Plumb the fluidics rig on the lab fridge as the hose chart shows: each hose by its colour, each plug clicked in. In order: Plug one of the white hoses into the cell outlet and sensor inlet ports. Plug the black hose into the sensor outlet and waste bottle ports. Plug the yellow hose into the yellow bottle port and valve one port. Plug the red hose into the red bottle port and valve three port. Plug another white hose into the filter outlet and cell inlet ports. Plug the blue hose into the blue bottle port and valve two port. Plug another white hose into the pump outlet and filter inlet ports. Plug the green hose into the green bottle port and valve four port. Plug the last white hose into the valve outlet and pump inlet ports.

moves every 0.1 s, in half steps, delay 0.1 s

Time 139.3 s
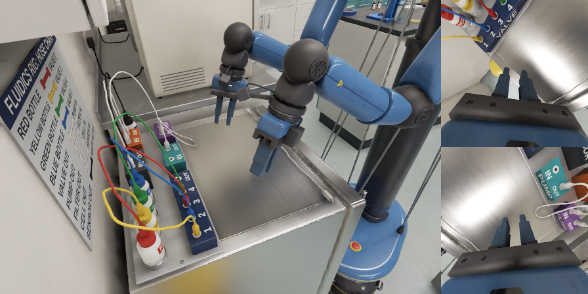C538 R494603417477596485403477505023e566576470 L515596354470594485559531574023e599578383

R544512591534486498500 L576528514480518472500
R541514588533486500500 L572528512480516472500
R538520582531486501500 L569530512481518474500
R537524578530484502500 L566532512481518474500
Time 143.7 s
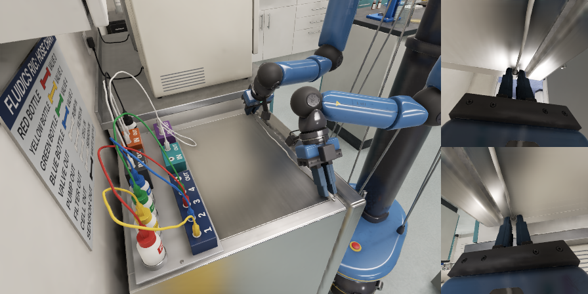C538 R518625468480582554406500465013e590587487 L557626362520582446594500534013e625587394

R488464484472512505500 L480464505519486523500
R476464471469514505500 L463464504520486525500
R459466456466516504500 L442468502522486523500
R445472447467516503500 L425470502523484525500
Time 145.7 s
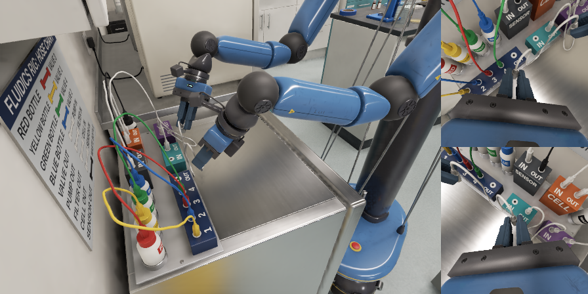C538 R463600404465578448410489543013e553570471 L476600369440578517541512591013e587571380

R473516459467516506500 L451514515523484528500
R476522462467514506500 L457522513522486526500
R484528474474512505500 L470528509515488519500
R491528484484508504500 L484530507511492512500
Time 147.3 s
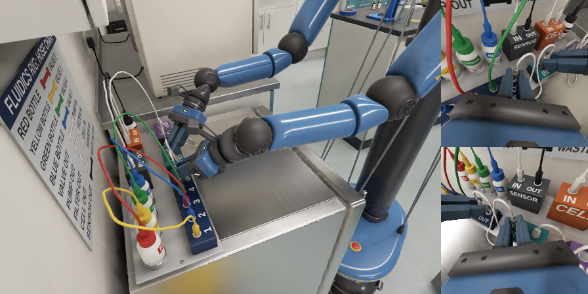C538 R456612394453557432418500557013e554570471 L463611373420556521527503596013e587571381

R501522501 L500520500
R501526501 L500524500
R500530500503498497500 L500528500
R500532500 L500530500
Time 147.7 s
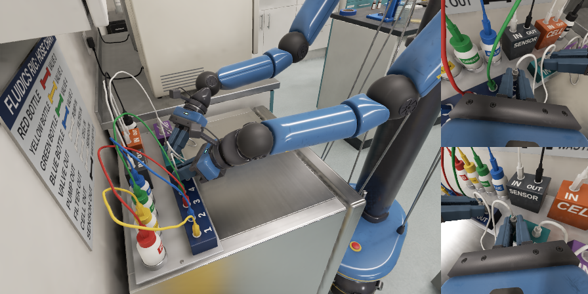C538 R456613394452555432418499557013e553570471 L464612373419555521527503596013e587571381

L500526500
hold
hold
R501514501 L500512500
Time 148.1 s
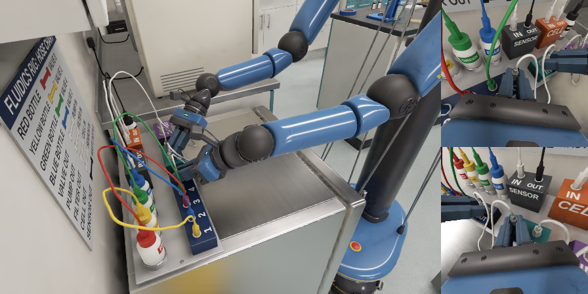C538 R456614394452555431418499557013e553570471 L464613373419554521527503596013e587571381

R501504501504500496514 L500502500499500493515
R501502501504500496510 L500500500499500496510
hold
hold
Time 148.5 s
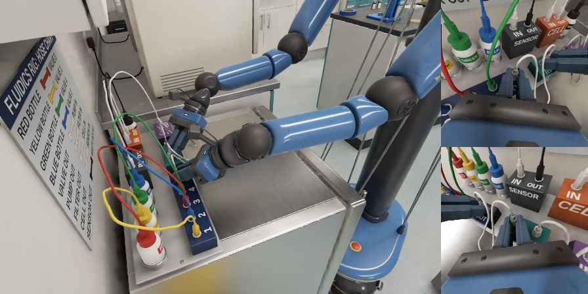C538 R456614394453556432418499557013e554570471 L463613373420556521527503596016e587572381

hold
hold
R501496501 L503498500
R508484512 L514484498
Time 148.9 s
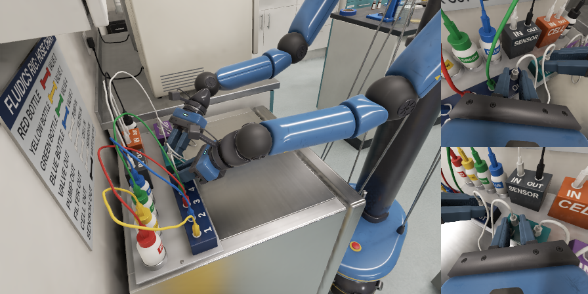C538 R456614394453557433418499557023e553570471 L463614373420556521527503596023e587571381

R515470522 L527470494
R523460533500504500500 L540460490500496500500
R531456542500510500500 L551456488500490500500
R543452552500518500500 L567452487500484500500
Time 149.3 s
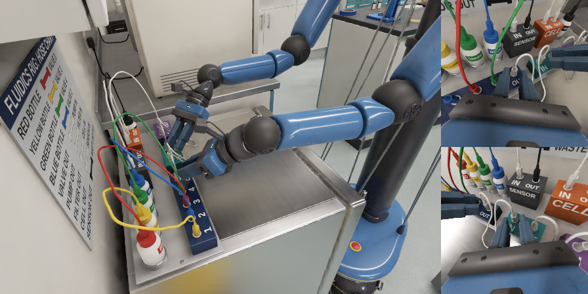C538 R460607400452557434419499559023e561576476 L470607371420556519525503597023e596577383

R555448559499524501500 L580450489500478500500
R560444559499526501500 L584446493500474500500
R562442555500524500500 L582444497500474500500
R555448544501520501500 L572448501501478501500
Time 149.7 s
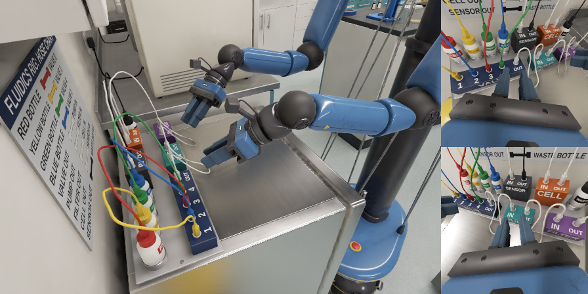C538 R472595413440557443431499572023e577583483 L488595369418556505508503600023e612584388

R543458534503514503500 L557458502501482501500
R522476518 L528478501
R507494504501502499500 L506494500
R499502499
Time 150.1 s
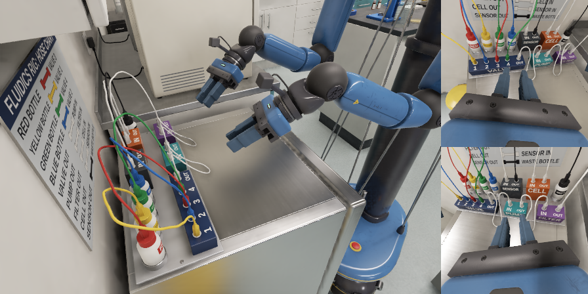C538 R480587419435557449437497578023e582585485 L498587369417556496497503600023e618585390

hold
hold
hold
L503498503
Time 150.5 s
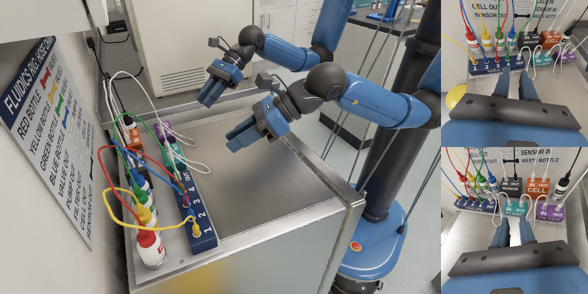C538 R480588419435557450437497578023e582585485 L498588369417556496497503600023e618585390

R503498500
hold
R500500500
hold
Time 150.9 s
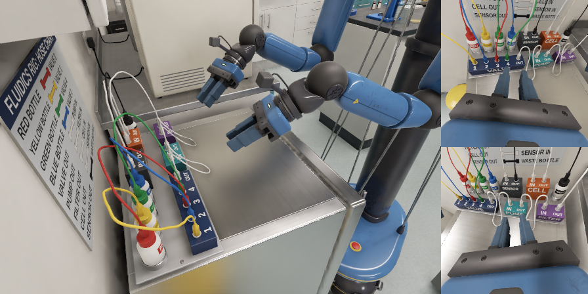C538 R480588419435557450437497578023e582585485 L498588369417556496497503600023e618585390

hold
hold
hold
hold
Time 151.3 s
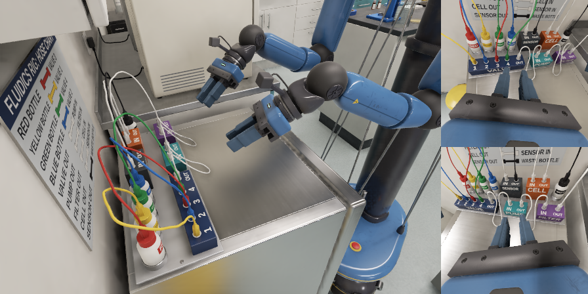C538 R480588419435557450437497578023e582585485 L498588369417556496497503600023e618585390

hold
hold
hold
hold
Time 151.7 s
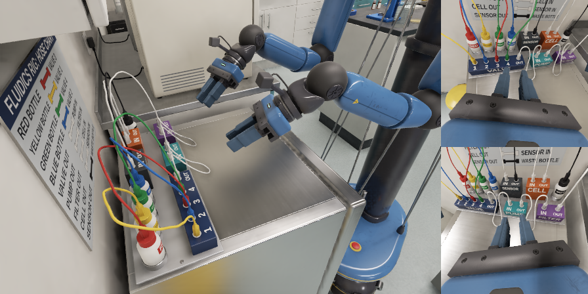C538 R480588419435557450437497578023e582585485 L498588369417556496497503600023e618585390

done
